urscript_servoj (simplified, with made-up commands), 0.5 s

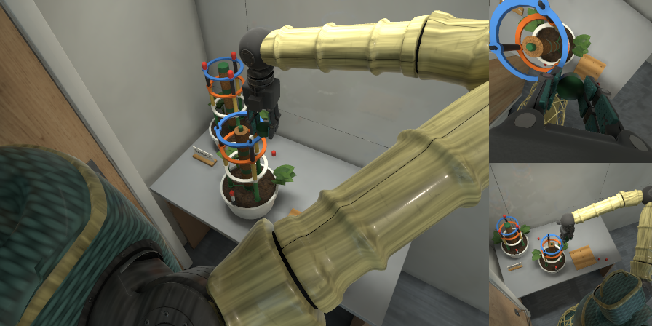R joints 118 43 64 123 -76 -74 76, 597 -122 476, 0 0 -100, -4 -100 0, 40. Torso joints 808. Base. Camera 37 -346 1051, 56 30 -77, 37 -93 -10
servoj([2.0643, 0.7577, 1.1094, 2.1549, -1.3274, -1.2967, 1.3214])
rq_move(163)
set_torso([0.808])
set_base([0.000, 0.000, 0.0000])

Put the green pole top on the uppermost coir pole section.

servoj([2.0410, 0.5762, 1.1637, 2.0170, -1.2674, -1.2866, 1.3572])
rq_move(185)
set_base([0.000, 0.000, 0.0001])
